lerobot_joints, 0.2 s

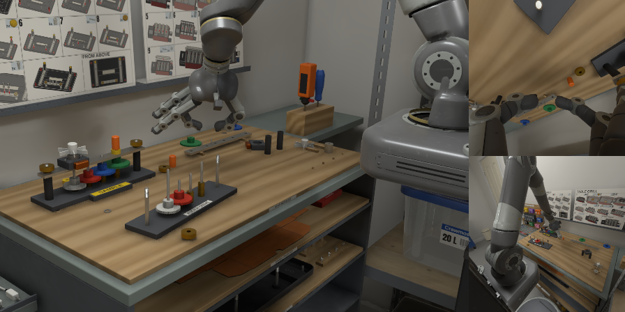R joints 0 25 16 119 -61 39 5, 593 35 1010, 30 -26 -92, 75 66 5, 28, tips 0 -27 158, 30 124 157, 0 25 160, -30 124 157. Torso joints 836. Base. Camera -183 1071 1375, 53 -79 -32, -82 -57 4
{"j1.pos": 0.3, "j2.pos": 25.5, "j3.pos": 15.8, "j4.pos": 118.7, "j5.pos": -61.3, "j6.pos": 38.6, "j7.pos": 5.4, "grip.pos": 18, "thumb_x.pos": 0.0, "thumb_y.pos": -26.9, "thumb_z.pos": 157.9, "index_x.pos": 30.3, "index_y.pos": 124.1, "index_z.pos": 157.1, "middle_x.pos": 0.0, "middle_y.pos": 24.6, "middle_z.pos": 160.0, "ring_x.pos": -30.3, "ring_y.pos": 124.2, "ring_z.pos": 157.3, "t1.pos": 835.5, "forward.pos": 0.0, "left.pos": 0.0, "turn_left.pos": 0.0}

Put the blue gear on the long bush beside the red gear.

{"j1.pos": 7.5, "j2.pos": 26.9, "j3.pos": 15.1, "j4.pos": 117.1, "j5.pos": -60.1, "j6.pos": 33.0, "j7.pos": -4.2, "grip.pos": 19, "thumb_x.pos": 0.0, "thumb_y.pos": -27.3, "thumb_z.pos": 157.7, "index_x.pos": 30.3, "index_y.pos": 124.0, "index_z.pos": 157.2, "middle_x.pos": 0.0, "middle_y.pos": 23.9, "middle_z.pos": 160.1, "ring_x.pos": -30.3, "ring_y.pos": 124.1, "ring_z.pos": 157.4, "t1.pos": 835.6, "forward.pos": 0.0, "left.pos": 0.0, "turn_left.pos": 0.0}
